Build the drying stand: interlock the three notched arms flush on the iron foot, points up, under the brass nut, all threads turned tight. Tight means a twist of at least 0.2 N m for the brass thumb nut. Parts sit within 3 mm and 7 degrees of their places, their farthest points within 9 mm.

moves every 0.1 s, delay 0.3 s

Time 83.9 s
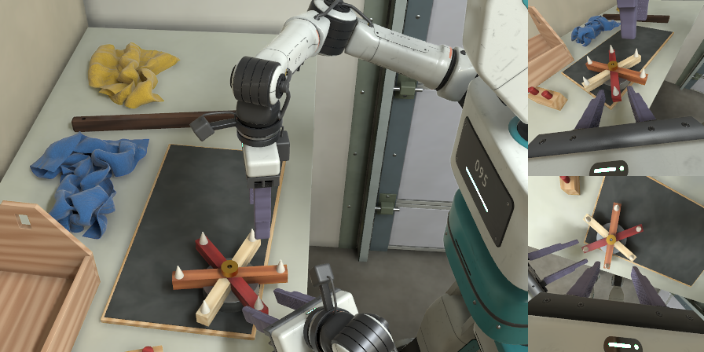C542 R495694441500600500489500599070e525643508 L498713412452557567581500558051e576727339

L501498498
hold
hold
hold
hold
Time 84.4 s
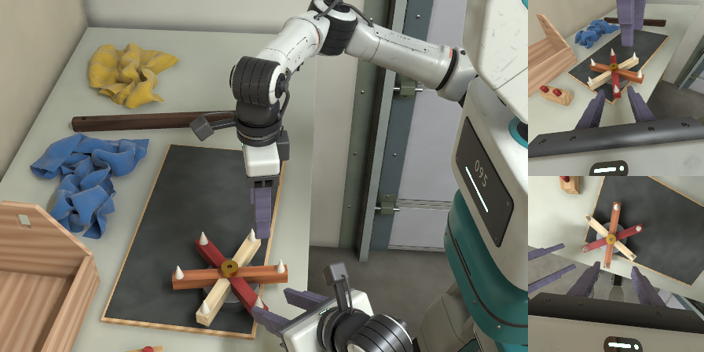C542 R495694441500600500489500599070e525643508 L500709408453558567581500558051e575725336

hold
hold
hold
hold
hold
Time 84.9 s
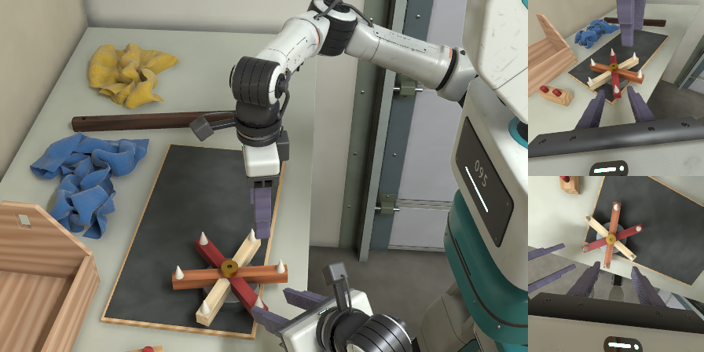C542 R495694441501600500489500599070e525643508 L500709409453558567581500558051e575725336

hold
hold
hold
hold
hold
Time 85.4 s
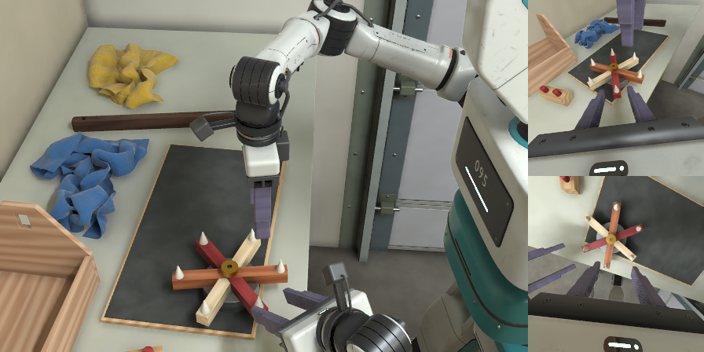C542 R495694441500600500489500599070e525643508 L500709409453558567581500558051e575725336

done
